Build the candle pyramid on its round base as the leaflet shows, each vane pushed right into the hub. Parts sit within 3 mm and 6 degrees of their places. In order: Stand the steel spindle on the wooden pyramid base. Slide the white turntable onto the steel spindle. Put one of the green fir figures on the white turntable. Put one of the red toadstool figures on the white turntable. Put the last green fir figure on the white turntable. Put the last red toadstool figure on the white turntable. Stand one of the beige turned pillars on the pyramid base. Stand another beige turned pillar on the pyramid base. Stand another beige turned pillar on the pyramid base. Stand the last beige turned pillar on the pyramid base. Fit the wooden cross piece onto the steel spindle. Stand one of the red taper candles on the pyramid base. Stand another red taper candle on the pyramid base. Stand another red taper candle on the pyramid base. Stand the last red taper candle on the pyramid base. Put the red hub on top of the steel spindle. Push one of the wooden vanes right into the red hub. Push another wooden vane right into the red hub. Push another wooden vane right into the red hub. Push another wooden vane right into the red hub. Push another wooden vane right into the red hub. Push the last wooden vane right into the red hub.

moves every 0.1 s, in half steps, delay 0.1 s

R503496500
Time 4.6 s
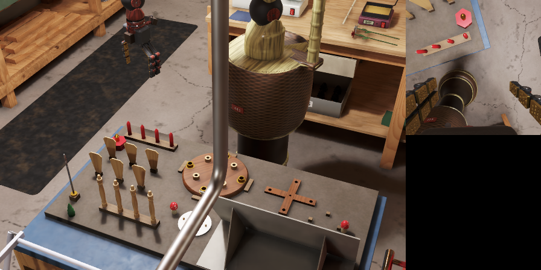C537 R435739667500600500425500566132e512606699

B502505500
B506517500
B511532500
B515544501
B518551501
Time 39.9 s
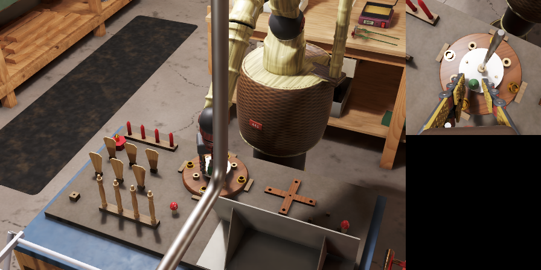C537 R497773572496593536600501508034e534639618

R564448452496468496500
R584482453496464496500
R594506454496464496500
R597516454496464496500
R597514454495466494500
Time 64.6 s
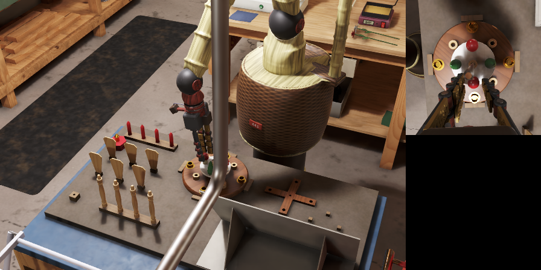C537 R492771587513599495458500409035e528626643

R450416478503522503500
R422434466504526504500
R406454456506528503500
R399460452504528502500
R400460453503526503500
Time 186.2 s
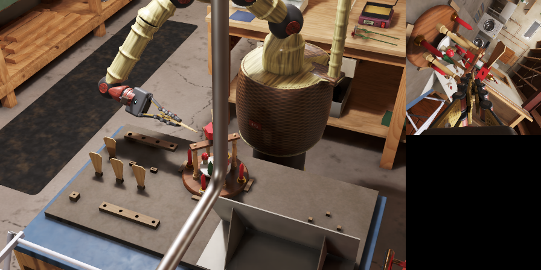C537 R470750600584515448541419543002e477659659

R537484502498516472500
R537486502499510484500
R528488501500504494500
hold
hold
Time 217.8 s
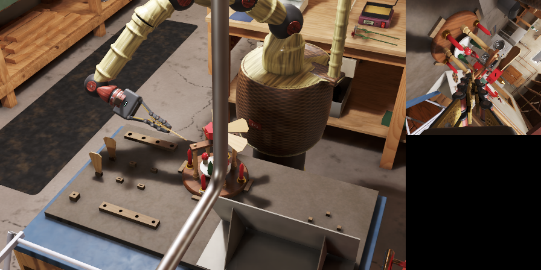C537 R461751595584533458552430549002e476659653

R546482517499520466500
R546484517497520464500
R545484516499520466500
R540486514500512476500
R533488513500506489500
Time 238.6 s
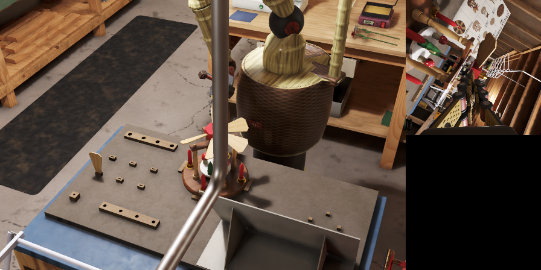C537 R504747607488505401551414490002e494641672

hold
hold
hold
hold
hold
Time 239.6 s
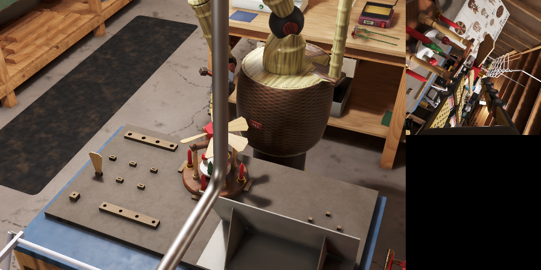C537 R505746612487505401551414489032e493641680

R474494546513474523500
R454498509516470526500
R444500484519470526500
R440498476517470528500
R441496481516472526500
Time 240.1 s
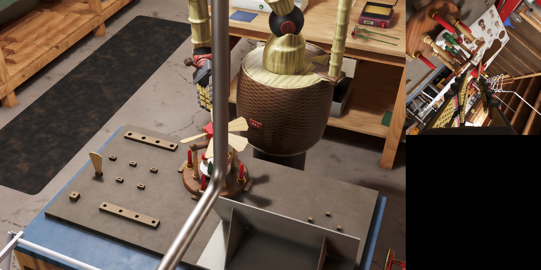C537 R497746622506515401567426493022e497632690

R443496482516474526500
R441496481516474526500
R441496478516472526500
R441498478516472526500
R441498478516472526500
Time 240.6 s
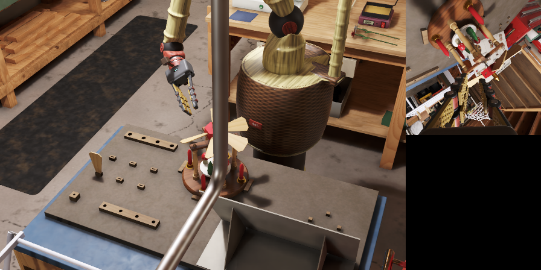C537 R481746616525532409583444503022e499626683

R443498479516472526500
R443496479516474526500
R443496479516474526500
R443498479515474525500
R441498478516472526500
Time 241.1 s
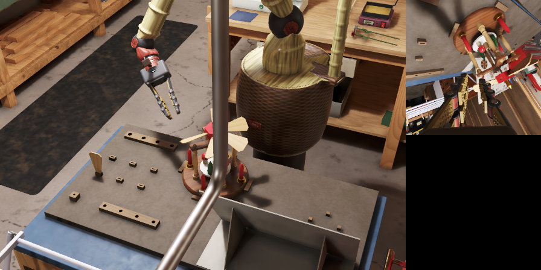C537 R465746611537551422590462519022e498625676

R441498478516472526500
R440498479516472526500
R441500481516472526500
R441502481514472527500
R443502479514474527500
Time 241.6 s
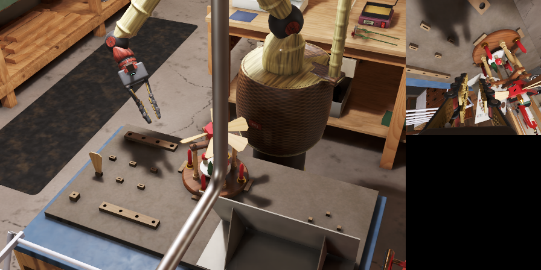C537 R448747605542571443589480540022e495628668

R441506478514474527500
R441508478516472526500
R443510479516472526500
R441512481516472526500
R444514481514472527500
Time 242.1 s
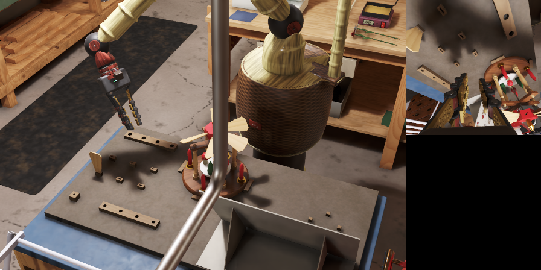C537 R432750599536586463580492560022e490634659

R444516481514472527500
R444518481516472526500
R444522481516472526500
R446524482514472527500
R446526482514472527500
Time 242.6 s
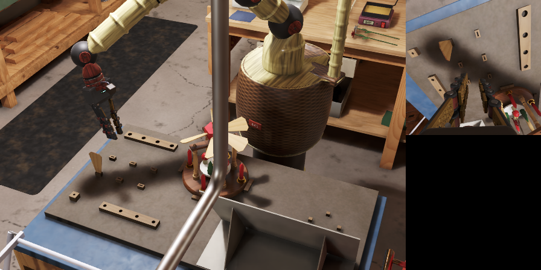C537 R416755594522596483563499577022e487642649

R448526482514472527500
R448530482516472526500
R453528484513476523500
R461524487509484516500
R475516490504492510500
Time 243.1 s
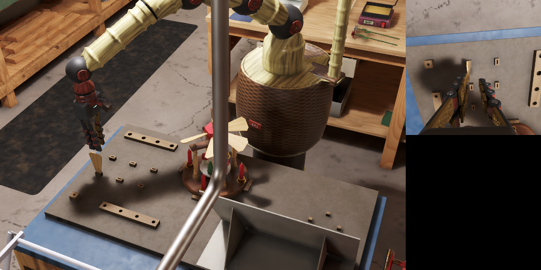C537 R403762590505600498545500589022e484652640

hold
R501498501
hold
hold
hold
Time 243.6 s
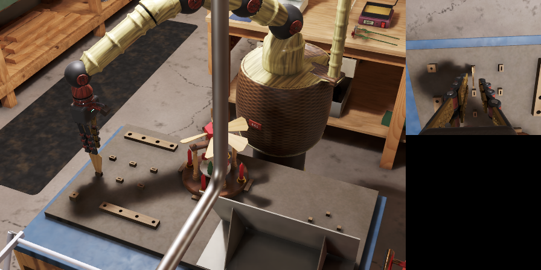C537 R399764588501600499542500591022e483655639

R501536501501500501500
R500568500
R503572500501500501500
R501538499
R504510502
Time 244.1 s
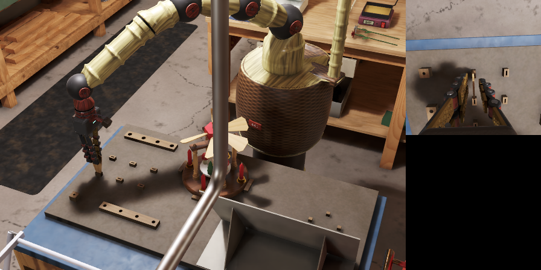C537 R399775588501600501542499591022e481661637

hold
hold
R503498500500500500478
hold
hold
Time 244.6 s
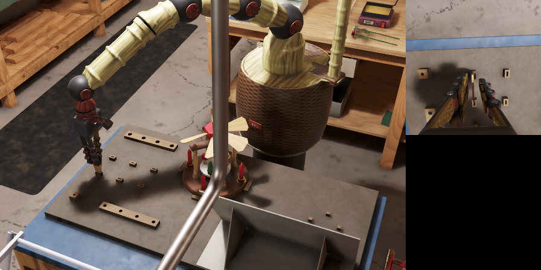C537 R399777588500600500542500591022e481662637

hold
hold
hold
hold
hold
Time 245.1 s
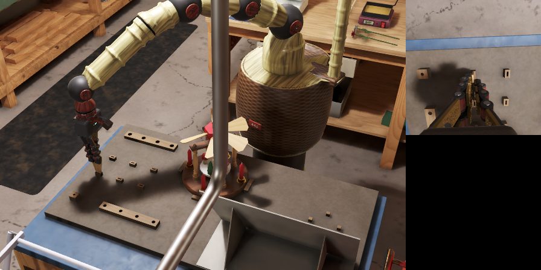C537 R399777588500600500542500591003e481662637

hold
hold
R504494502
R504488502
R503478500
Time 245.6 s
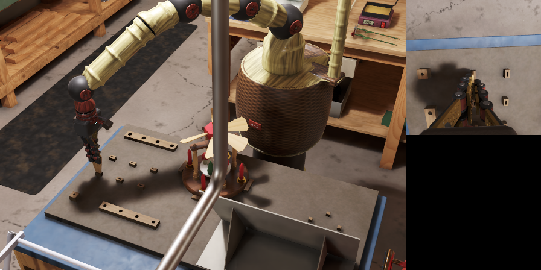C537 R399777588500600500542500591002e481662637

R503470500
R504462502500502497500
R511454500501508486500
R518446502500514473500
R535452506500518465500
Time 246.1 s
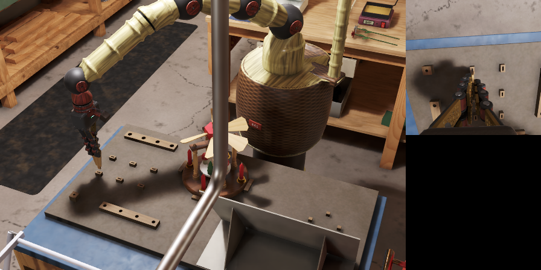C537 R400768588506600500545497589002e481660638

R548462508500520465500
R559474508502520463500
R563480510502520463500
R566484510500522462500
R565484511500522462500
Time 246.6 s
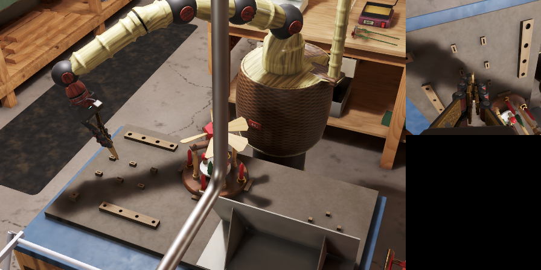C537 R412761590535594497557481580002e477665640

R565484511500520462500
R566484510499520463500
R566486510499520463500
R566484510500520462500
R563484510500520462500
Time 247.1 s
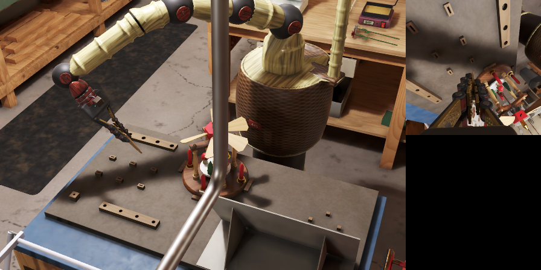C537 R426758592559580489562465570002e475666644

R563484510500522462500
R563484510500522462500
R565484508500520465500
R565484508500520465500
R562484508499520463500
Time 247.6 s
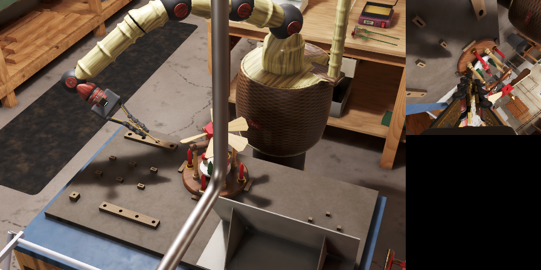C537 R441755594578558476559445559002e473666648

R560484510500520462500
R560484510500520462500
R562484508502520463500
R562484508500520465500
R562484508500520465500
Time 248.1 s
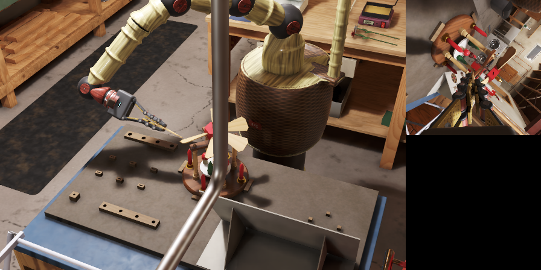C537 R458751596587529460547426548002e473664653

R560482510500520465500
R560484510499520463500
R558484509500520465500
R551488508500514476500
R541488506500506489500
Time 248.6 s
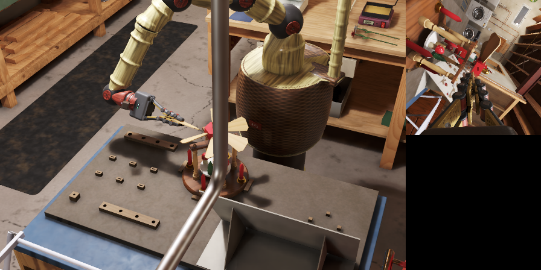C537 R472748599583503444530414541002e474662657

R525492504
hold
hold
hold
R507494502504500502500
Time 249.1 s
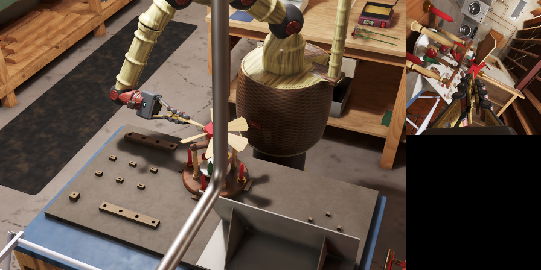C537 R476747599583501444529413541002e475660658

R511490500506500503500
R511490500504500504500
R510496499
R509500498
hold
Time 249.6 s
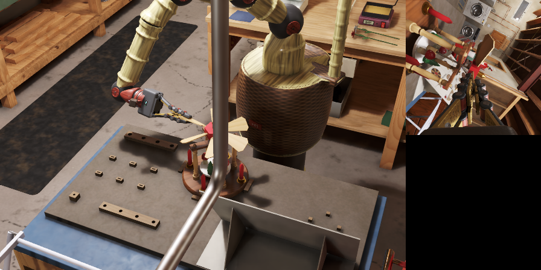C537 R478746599583504444530413539002e476657658

R506498497
R507498496
R509498498
R509498498
R509496498
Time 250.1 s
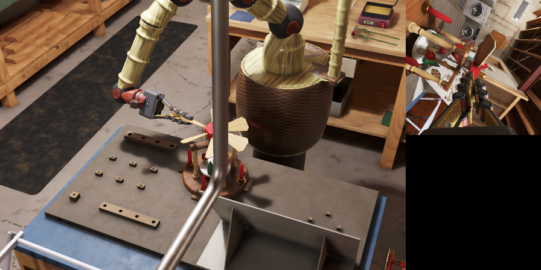C537 R479747598583504444530413539002e477657657

R507496496
R507496496
R507498496
R510498496
R510496496
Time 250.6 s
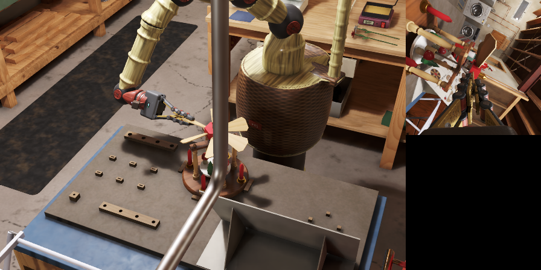C537 R480747597583504444530413539002e477657657

R509496498
R507496499
R507498499
R504498499
hold
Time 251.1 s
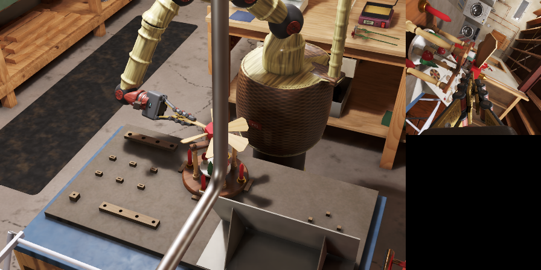C537 R481747597583504444530413539002e478656656

hold
hold
R510496507500510500500
R512496513500518500500
R511496512499516501500
hold
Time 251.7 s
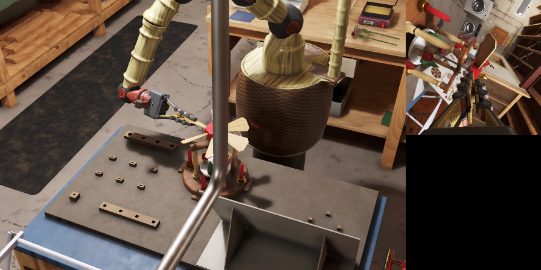C537 R482747597580503440531413537002e478654658

hold
R501498499
hold
hold
R504496502500500500526
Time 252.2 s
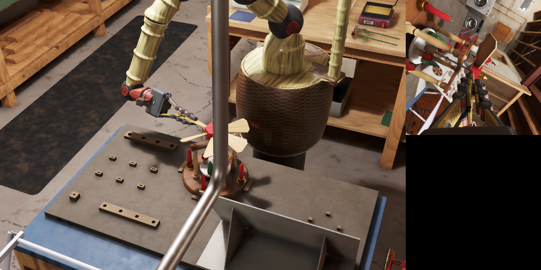C537 R482747598577503437534413536002e478654659

hold
hold
hold
R503496500
hold
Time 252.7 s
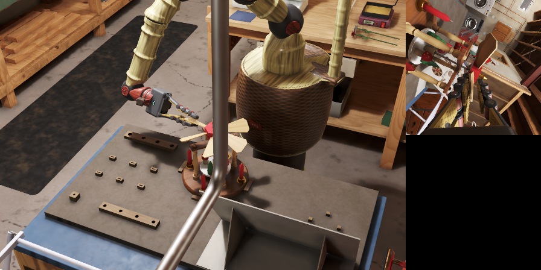C537 R482747598577503437533413536017e478654659

hold
hold
R500496503
R481496518
R460494537
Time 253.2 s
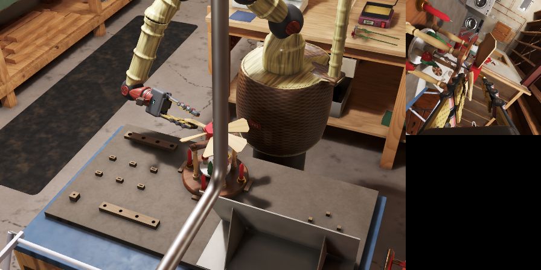C537 R482747599577503437533413536032e478654659

R440488553
R434478558500500500528
R443454550
R459432538
R479436522
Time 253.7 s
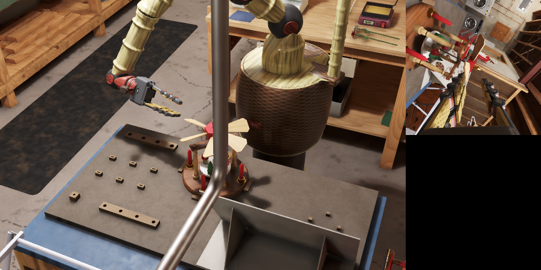C537 R467741611577503436534413536033e475655668

R491458511
R500480503
hold
hold
hold
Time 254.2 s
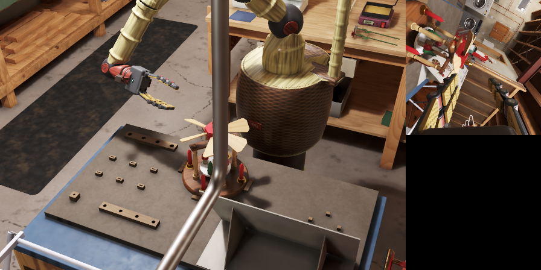C537 R464734613577504437534413536060e476650671

hold
hold
hold
R504496499
hold
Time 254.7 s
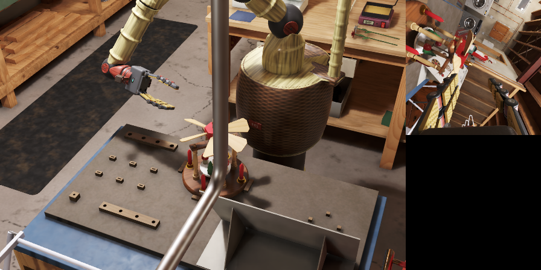C537 R464734613577503437533413536060e476650671

hold
hold
hold
hold
hold
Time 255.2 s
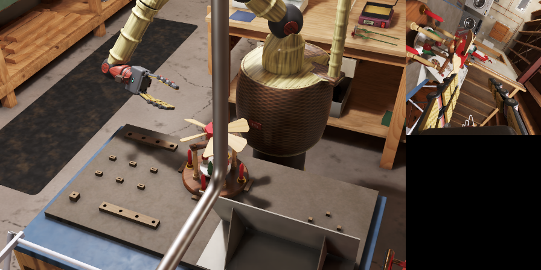C537 R464733613577503437533413536060e476650671

done
